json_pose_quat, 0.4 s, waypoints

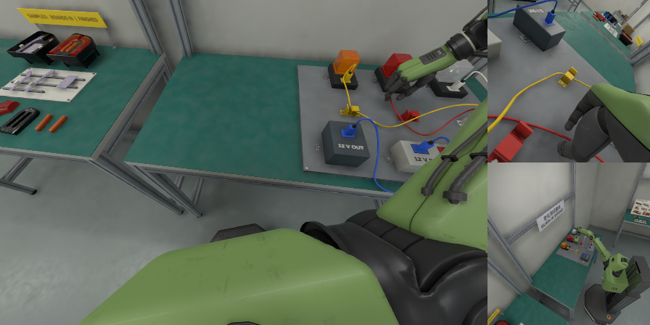R 460 -570 33, 5 -11 -99, 22 97 -10, 9, tips 15 29 124, 15 64 126, 7 44 74, -10 40 66. Base. Camera 116 -12 386, 48 -9 -87, -18 -98 0
{"arm": {"position": [0.460, -0.570, 0.033], "rotation": [0.030, 0.107, 0.992, -0.054], "gripper": 0.009, "thumb": [0.015, 0.029, 0.124], "index": [0.015, 0.064, 0.126], "middle": [0.007, 0.044, 0.074], "ring": [-0.010, 0.040, 0.066]}, "base": [0.000, 0.000, 0.000]}

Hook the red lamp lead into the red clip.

{"arm": {"position": [0.459, -0.570, 0.021], "rotation": [0.028, 0.102, 0.993, -0.057], "thumb": [0.015, 0.030, 0.124], "index": [0.015, 0.064, 0.125], "middle": [0.007, 0.044, 0.075]}}
